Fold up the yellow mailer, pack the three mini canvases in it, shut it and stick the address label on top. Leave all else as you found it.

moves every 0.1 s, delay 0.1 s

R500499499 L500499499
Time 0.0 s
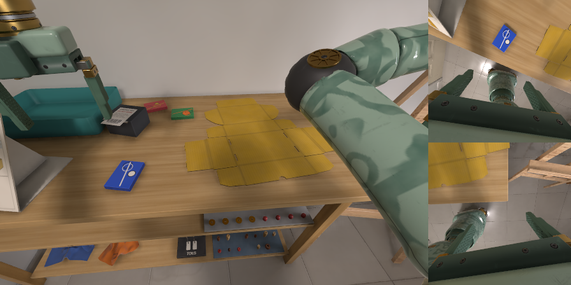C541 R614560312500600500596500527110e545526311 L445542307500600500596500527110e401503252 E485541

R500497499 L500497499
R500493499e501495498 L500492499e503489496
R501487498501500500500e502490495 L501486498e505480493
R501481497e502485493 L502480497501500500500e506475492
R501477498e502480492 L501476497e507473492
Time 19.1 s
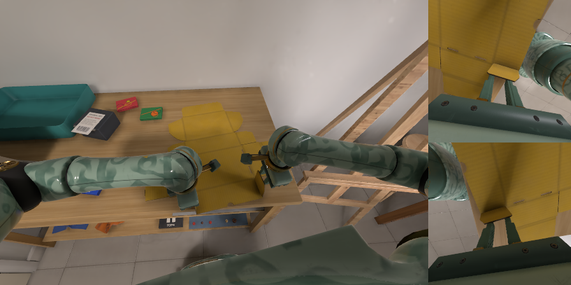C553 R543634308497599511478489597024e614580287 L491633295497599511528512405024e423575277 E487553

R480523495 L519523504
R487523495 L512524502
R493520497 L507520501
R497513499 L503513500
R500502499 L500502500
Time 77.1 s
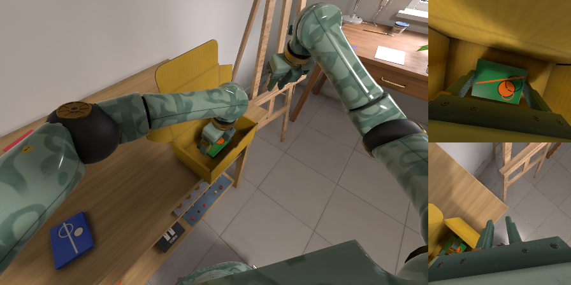C553 R554588370492594533597500523026e599571303 L506620336481597515564500577099e457550288 E487553

hold
hold
hold
L500492500
L500477500
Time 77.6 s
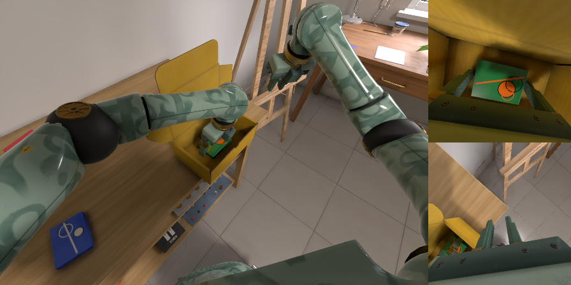C553 R554588370492594533597500523026e599571303 L506619336482597515564500577110e457549288 E487553

L500465499
L500461499
L500461499
L500462500
L500459500500499501500
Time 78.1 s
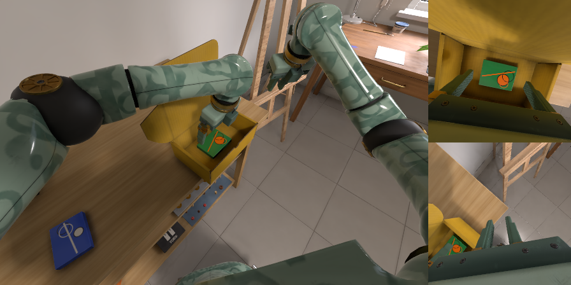C553 R554588370492594533597500523026e599571303 L506599336481597516564500577110e455537289 E487553

L501452499
L501448499501498501500
L500446499501498501500
L500445499500498502500
L500446499500497502500
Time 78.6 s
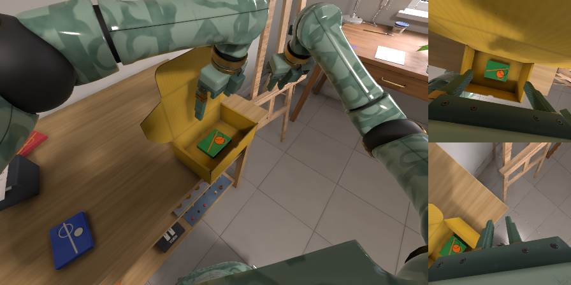C553 R554588370492594533597500523026e599571303 L506572336479596516561500579110e457520287 E487553

L500447500
L500446500501498501500
L495448499501498502500
L487451498501497502500
L473462499501497502500
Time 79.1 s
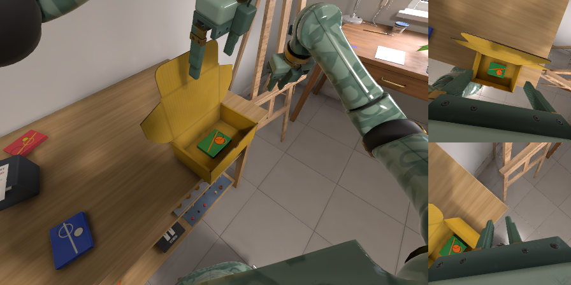C553 R554588370492594533597500523026e599571303 L503544336475596516557501582110e462504281 E487553

L457478499501497502500
L448492499501498502500
L446498499501498501500
L446499498501497502500
L445500498
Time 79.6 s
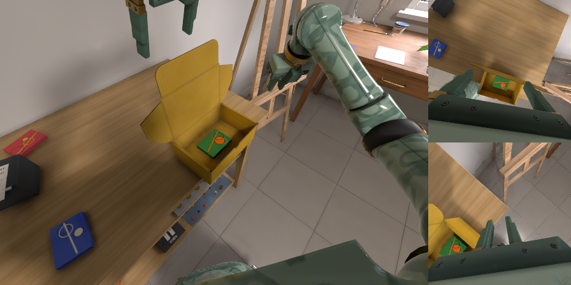C553 R554588370492594533597500523026e599571303 L477537336472594517553500585110e439498278 E487553

L445501498500498502500
L444501498500497502500
L445500498500497502500
L446500499
L446501499501498502500
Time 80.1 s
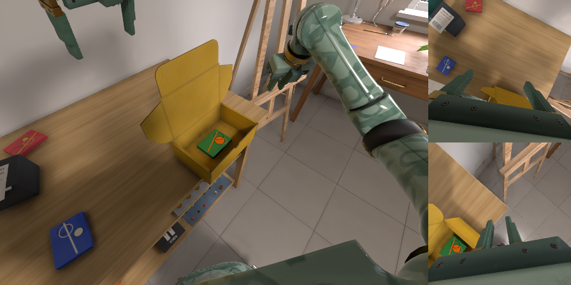C553 R554588370492594533597500523026e599571303 L448538335469594517550501586110e417499272 E487553

L446502498501497502500
L448507498501497502500e469514488
L451515498501497502500e470520490
L453523499e471522489
L456528499500498501500e474524490
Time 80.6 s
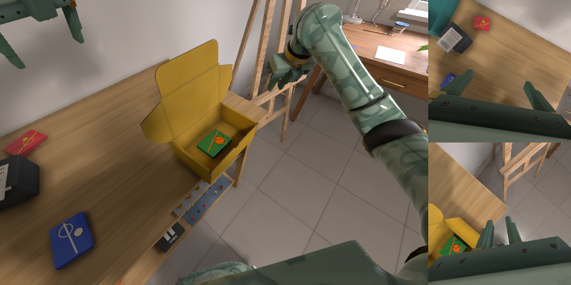C553 R554588370492594533597500523026e599571303 L420544334466592517546501589110e400508265 E487553

L457532498501497502500e475527491
L459534498501497502500e477528488
L458534498501497502500e479529488
L458533499501498502500e482530489
L459533498501498502500e484529488
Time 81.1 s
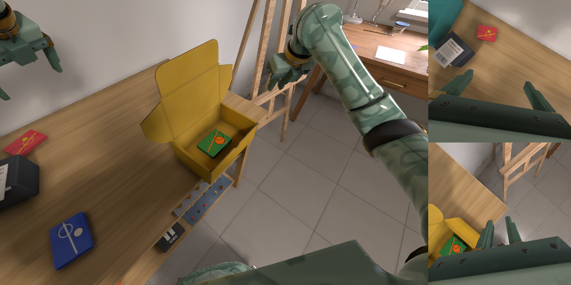C553 R554588370492594533597500523026e599571303 L397562334462591517542501591110e388523259 E487553

L459534498501498502500
L459534498501498502500
L459533499501498501500
L459533499501498501500
L458534498501497502500
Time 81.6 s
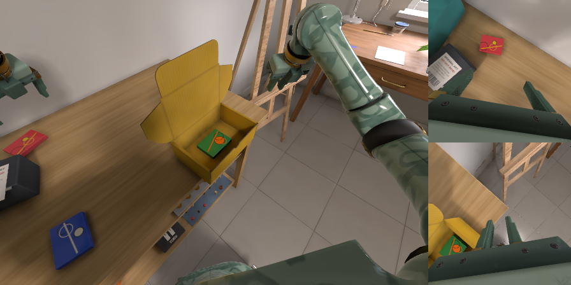C553 R554588370492594533597500523026e599571303 L375581333460590516539501592110e382536253 E487553

L459533499502497502500
L458534499502498502500
L459533499501498502500
L460533499501498501500
L469525499502499501500
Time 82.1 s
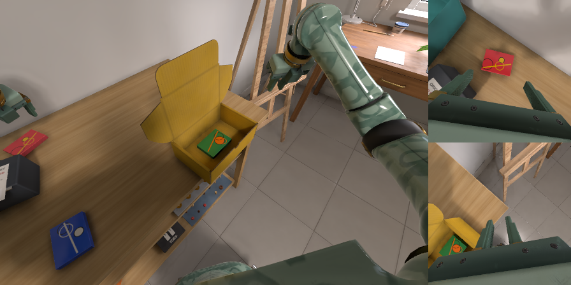C553 R554588370492594533597500523026e599571303 L352600332457589515534501594110e382545252 E487553

L485511499
L497501500501500501500
hold
hold
hold
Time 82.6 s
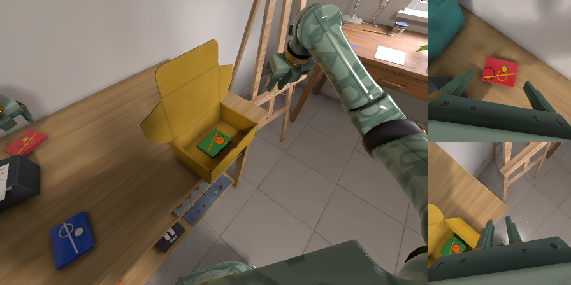C553 R554588370492594533597500523026e599571303 L348603332456588516534500594110e382546252 E487553

L494517504500501500500
L488534507
L489535507500501500500
L493524504
L494517502
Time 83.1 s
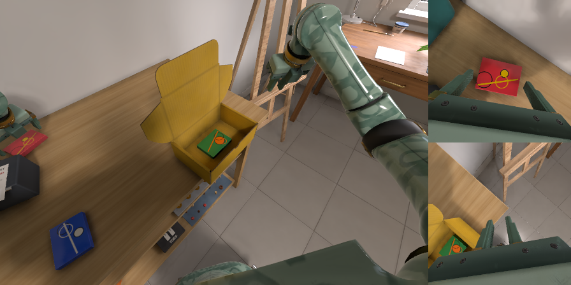C553 R554588370492594533597500523026e599571303 L344616335456588516535500594110e387552257 E487553

L494515502
L497510501
L499503500
hold
L500499500500500500460
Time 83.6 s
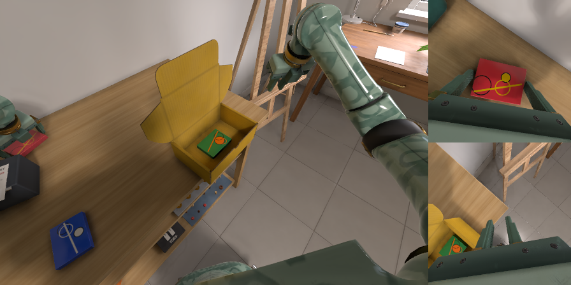C553 R554588370492594533597500523026e599571303 L342620336456588517535500594110e390555259 E487553

L501499500500500500460
L501499500500500500460
L500499499500500500490
L500499499500500500490
L500499499500500500490
hold
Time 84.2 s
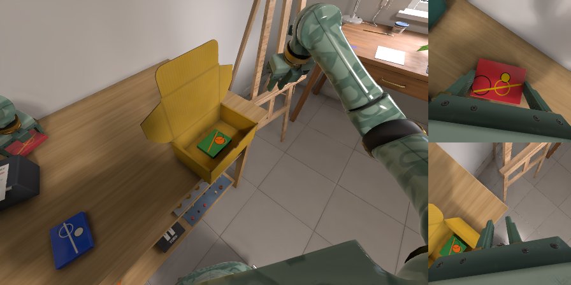C553 R554588370492594533597500523026e599571303 L342620335456588516535500594099e390555259 E487553

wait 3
L502485499
L505471498e488484491
L506465497e487481490
L509466497e490483491
L522465499500502500500
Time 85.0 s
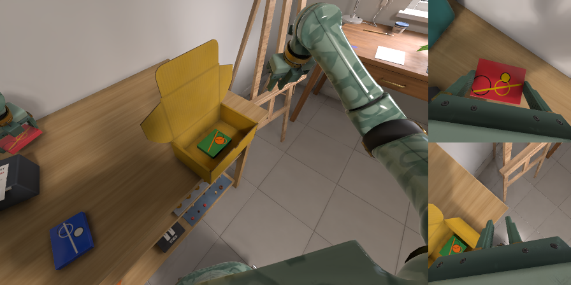C553 R554588370492594533597500523026e599571303 L344609335456588517535500594099e385548255 E487553

L535464500500503500500
L541464499500503500500
L543464500499503499500
L543464500499503499500
L543464500499504500500
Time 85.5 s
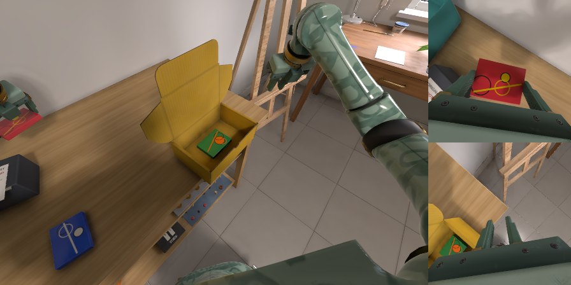C553 R554588370492594533597500523026e599571303 L363590335457588519540500592099e382540252 E487553

L543463500500504500500
L543464500500503499500
L544464500499503499500e508477510
L544464501499504500500
L543464500500504500500
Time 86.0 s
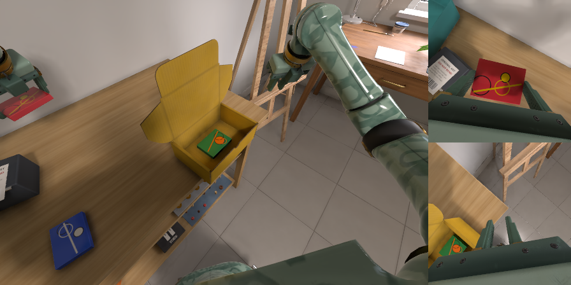C553 R554588370492594533597500523026e599571303 L386570335458588522546500589099e385530256 E487553

L543464500500504499500
L544463500500503499500
L544463500499503500500
L543464500499504500500
L544465500500504500500
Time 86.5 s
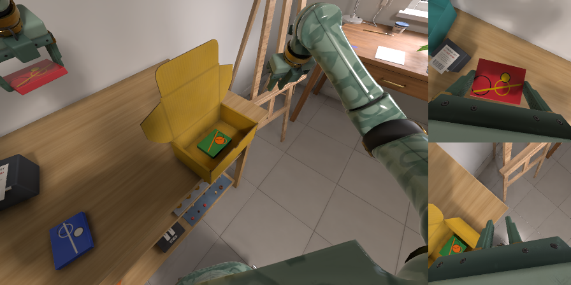C553 R554588370492594533597500523026e599571303 L409551335459588524552500585099e394515262 E487553

L545469499500504500500
L548474499500504500500
L551482500500503499500
L553490500500503499500e531488516
L555496500500504500500e533491516
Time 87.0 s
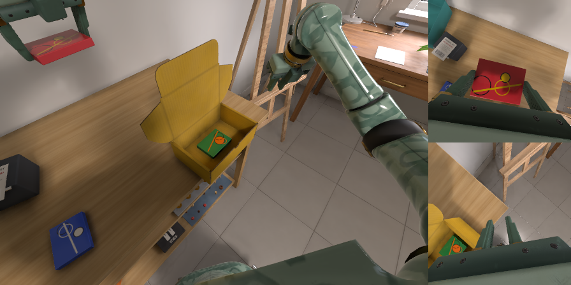C553 R554588370492594533597500523026e599571303 L435538336461588527557500582099e409503270 E487553

L556499500500504500500e535492515
L556499500500504500500
L556499499500504499500
L555500499501504499500
L555499500501504500500
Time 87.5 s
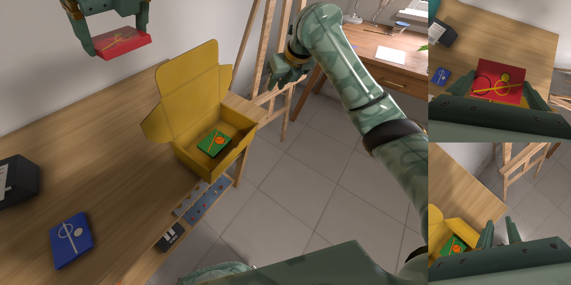C553 R554588370492594533597500523026e599571303 L465538336463588529563501578099e430498277 E487553

L555499500500504500500e545501509
L555500500500504499500
L554502500501504499500
L553505499501504500500
L544518499501505500500
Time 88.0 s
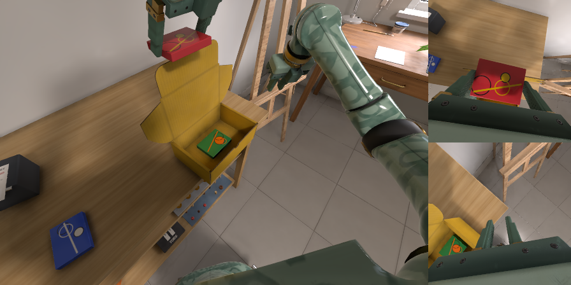C553 R554588370492594533597500523026e599571303 L495539336465588532568500573099e456500280 E487553

L532534500500505500500
L516546501500504500500e503528511
L505553500500504499500e492531515
L499554500501504499500e487532514
L499554499500504500500
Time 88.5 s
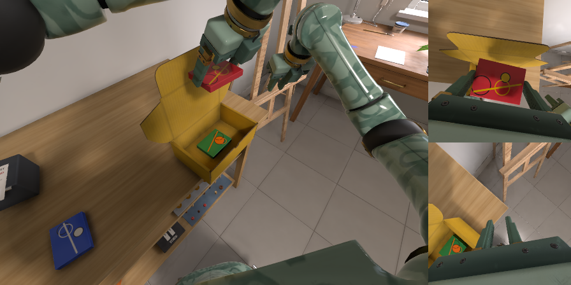C553 R554588370492594533597500523026e599571303 L506560336468588534574500568099e458514285 E487553

L500555499500503500500
L500553500500503500500
L499553499500503500500
L499554499500503500500
L500554499
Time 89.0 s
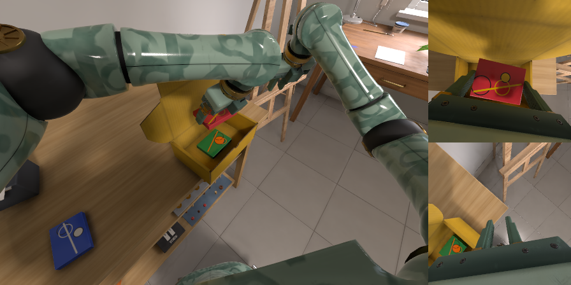C553 R554588370492594533597500523026e599571303 L506590336470588536577501563099e457532289 E487553

L500552499
L500541499
L499531499
L499520499
L500514499
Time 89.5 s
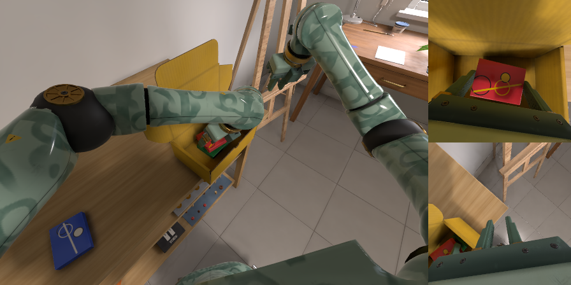C553 R554588370492594533597500523026e599571303 L506613336470588536578501563099e458545288 E487553

L500507500
hold
hold
L500501499500500500511
hold
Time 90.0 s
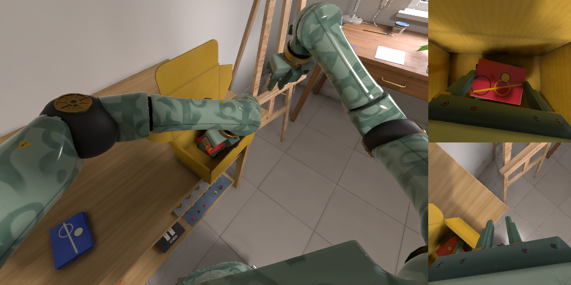C553 R554588370492594533597500523026e599571303 L506615336470588537578500562099e458546288 E487553

hold
hold
L500497500
L500480500
L500461500
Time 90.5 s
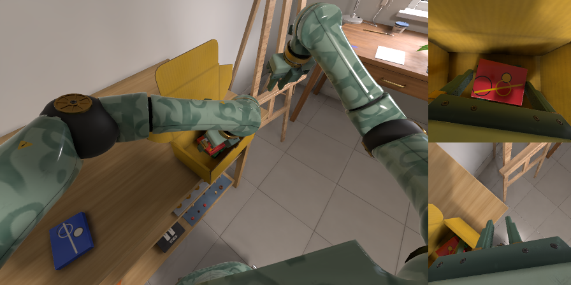C553 R554588370492594533597500523026e599571303 L506614336470588537578500562110e458544288 E487553

L500453499
L498454497
L488470483498503499500
L478487468497507499496
L472495461496508499500
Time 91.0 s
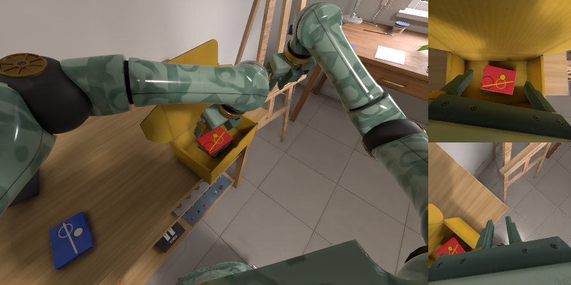C553 R554588370492594533597500523026e598571303 L503595331473589537580500560108e447531289 E487553

L471497459496508499500
L472498458496508499500e459494494
L472498459495507499495
L471497459495507499500
L471497459495508499500
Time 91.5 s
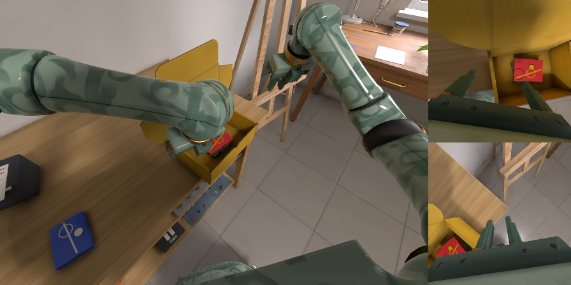C553 R554588370492594533597500523026e599571303 L488593310481592534589501546101e426527285 E487553

L471498460496508499500
L468498463495508499497e460502483
L462497476495509499500
L457497491495510499500
L456497507495509499500
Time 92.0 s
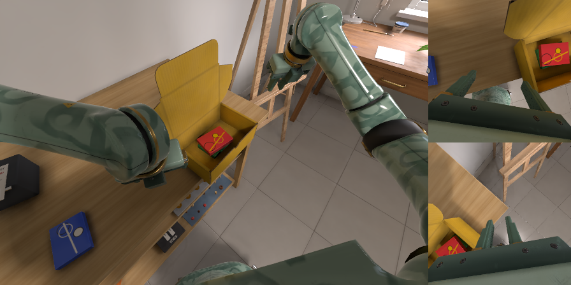C553 R554588370492594533597500523026e599571303 L470591293489595530595501531098e402528273 E487553

L457498518495508499500
L458498523496508499500
L461497522497507499500
L475497514498504499500
L492499504
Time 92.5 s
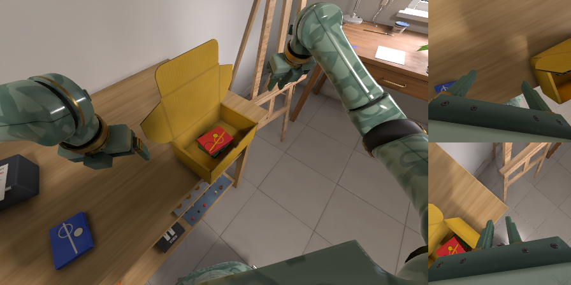C553 R554588370492594533597500523026e599571303 L449590303496597524599500517098e385535257 E487553

hold
hold
hold
hold
hold
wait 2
